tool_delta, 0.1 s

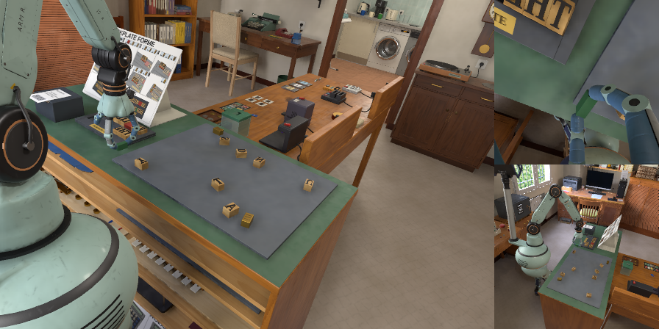R -316 496 874, 0 100 1, 78 0 -62, 94, tips 0 -111 126, 23 13 148, -23 14 148. Base. Camera 1412, 7 51 85, 99 -14 0

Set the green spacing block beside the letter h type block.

R517464480500503499485t500500500i493499498m507499498
